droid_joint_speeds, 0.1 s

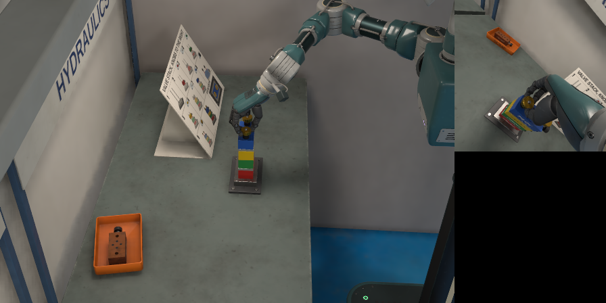R joints 87 41 -92 107 55 -68 64, 583 -57 209, 0 2 -100, 99 17 0, 16, tips 10 31 123, 25 64 125, 2 60 124, -10 41 57, -22 41 52. Torso joints 793. Base. Camera 523 1408 1334, 6 -77 -64, -100 -7 -1

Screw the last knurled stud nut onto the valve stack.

[0.00, -0.02, 0.00, -0.01, 0.00, -0.01, 0.01, 0.98, 0.000, 0.000, 0.000, -0.001, -0.026, -0.014, 0.000, 0.000, 0.000, 0.000, 0.000, 0.000, 0.000, 0.000, 0.000, 0.000, 0.000, -0.003, 0.00]
